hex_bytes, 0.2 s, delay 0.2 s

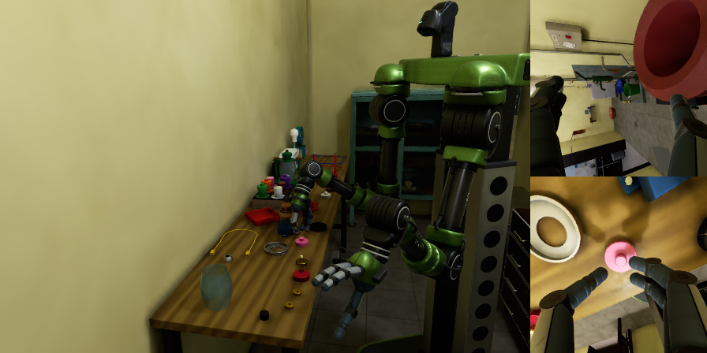R 110 625 1389, 0 100 0, 65 0 76, 26, tips 0 -22 145, 12 21 146, -12 21 147. L 106 459 643, -71 33 -62, 25 94 22, 126, tips 0 75 145, 12 -74 147, -12 -74 147. Base. Camera 690, -1 28 96, 100 5 0

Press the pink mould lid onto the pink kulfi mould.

7FE7FD875800800800DD780081A8008007DF8008007DF800800800800800800800000800800800800800800800800800800800800
